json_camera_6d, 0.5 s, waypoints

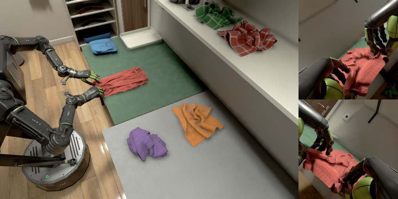R -334 -33 1337, 38 21 90, 54 -84 -3, 8, tips 15 37 126, 22 60 127, 4 61 127, -13 51 123, -27 49 109. L -389 -114 1412, 56 54 63, -83 37 42, 34, tips 15 -31 125, 21 -92 125, 4 -68 126, -13 -58 122, -28 -90 109. Base. Camera 1803, 0 -65 -76
{"right": {"position": [-0.334, -0.033, 1.337], "rotation": [-0.752, -0.500, 0.429, 0.541, -0.841, -0.033], "gripper": 0.008, "thumb": [0.015, 0.037, 0.126], "index": [0.022, 0.060, 0.127], "middle": [0.004, 0.061, 0.127], "ring": [-0.013, 0.051, 0.123], "little": [-0.027, 0.049, 0.109]}, "left": {"position": [-0.389, -0.114, 1.412], "rotation": [0.011, 0.758, -0.652, -0.828, 0.373, 0.419], "gripper": 0.034, "thumb": [0.015, -0.031, 0.125], "index": [0.021, -0.092, 0.125], "middle": [0.004, -0.068, 0.126], "ring": [-0.013, -0.058, 0.122], "little": [-0.028, -0.090, 0.109]}, "base": [0.000, 0.000, 0.000]}

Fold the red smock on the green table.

{"right": {"position": [-0.335, -0.033, 1.337], "rotation": [-0.752, -0.502, 0.427, 0.544, -0.839, -0.029], "gripper": 0.000, "thumb": [0.017, 0.061, 0.117], "index": [0.020, 0.044, 0.122], "middle": [0.004, 0.051, 0.123], "ring": [-0.013, 0.049, 0.121], "little": [-0.027, 0.051, 0.109]}, "left": {"position": [-0.390, -0.115, 1.412], "rotation": [0.013, 0.757, -0.653, -0.829, 0.373, 0.416], "gripper": 0.010, "thumb": [0.015, -0.039, 0.124], "index": [0.021, -0.091, 0.125], "middle": [0.004, -0.057, 0.125], "ring": [-0.012, -0.047, 0.122], "little": [-0.027, -0.090, 0.109]}, "base": [0.000, 0.000, 0.000]}
